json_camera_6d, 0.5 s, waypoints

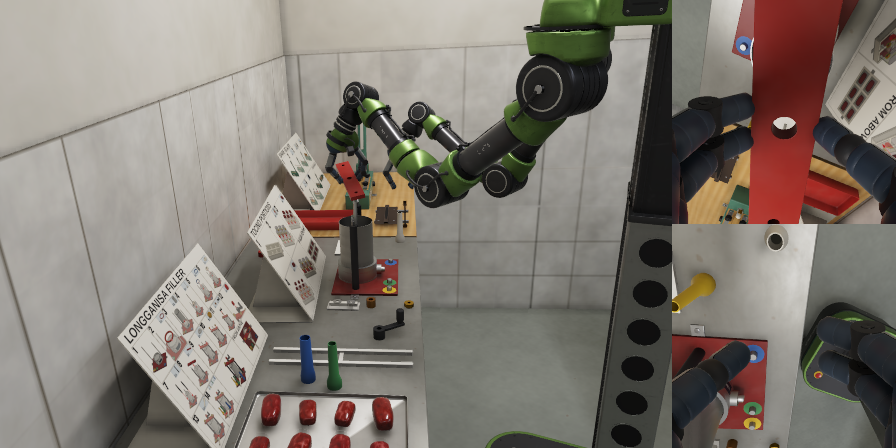R 222 -133 1827, 7 94 33, 100 -9 3, 41, tips 0 -30 145, 12 28 146, -12 28 146. L 38 -136 1572, 18 82 55, -96 25 -7, 35, tips 0 26 145, 12 -25 146, -12 -25 147. Base. Camera 1567, -5 -93 -36
{"right": {"position": [0.222, -0.133, 1.827], "rotation": [-0.060, -0.327, 0.943, 0.995, -0.089, 0.033], "gripper": 0.041, "thumb": [0.000, -0.030, 0.145], "index": [0.012, 0.028, 0.146], "middle": [-0.012, 0.028, 0.146]}, "left": {"position": [0.038, -0.136, 1.572], "rotation": [0.197, 0.516, -0.834, -0.965, 0.254, -0.071], "gripper": 0.035, "thumb": [0.000, 0.026, 0.145], "index": [0.012, -0.025, 0.146], "middle": [-0.012, -0.025, 0.147]}, "base": [0.000, 0.000, 0.000]}

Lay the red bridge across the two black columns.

{"right": {"position": [0.223, -0.133, 1.827], "rotation": [-0.060, -0.328, 0.943, 0.995, -0.089, 0.033], "gripper": 0.041, "thumb": [0.000, -0.030, 0.145], "index": [0.012, 0.028, 0.146], "middle": [-0.012, 0.029, 0.147]}, "left": {"position": [0.052, -0.127, 1.597], "rotation": [-0.111, 0.357, -0.928, -0.990, 0.045, 0.136], "gripper": 0.020, "thumb": [0.000, 0.010, 0.140], "index": [0.012, -0.013, 0.143], "middle": [-0.012, -0.012, 0.143]}, "base": [0.000, 0.000, 0.000]}
